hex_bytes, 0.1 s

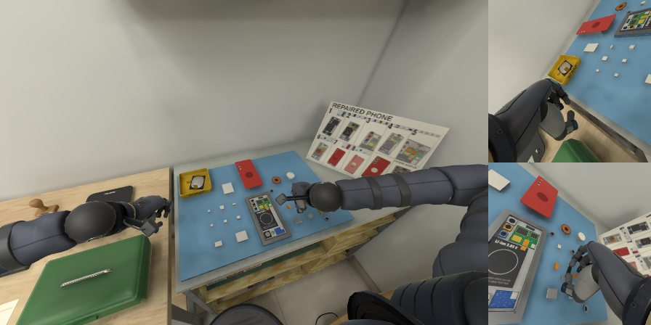R 194 524 338, 8 100 0, -3 0 100, 7, tips 18 31 106, 18 62 108, 6 44 66, -10 41 59, -22 41 54. L -258 491 254, 0 100 0, -20 0 -98, 6, tips 18 -32 106, 18 -61 108, 7 -43 74, -10 -40 66, -21 -39 59. Base. Camera 1460, 0 68 73, 100 0 0

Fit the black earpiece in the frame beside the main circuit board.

8668037E97F87E0672F7F800800800800800800800800800800800800800800800800800800800800800EFB800800800800800800800800800800800800800800800800800800
